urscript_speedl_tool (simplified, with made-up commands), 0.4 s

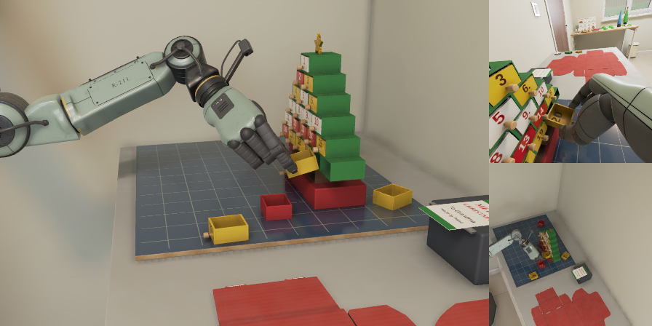R 69 267 836, 67 74 6, 7 1 -100, 23, tips 19 28 149, 20 86 150, 8 54 76, -14 52 67. Base. Camera 363, 0 31 95, 100 1 0

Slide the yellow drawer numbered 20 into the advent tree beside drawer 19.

speedl(in_tool([0.057, 0.006, 0.017, 0.12, -0.36, -0.14]), a=5)
rq_move(238)
set_thumb([0.000, 0.000, 0.000])
set_index([0.000, 0.000, 0.000])
set_middle([0.000, 0.000, 0.000])
set_ring([0.000, 0.000, 0.000])
set_base([0.000, 0.000, 0.000])
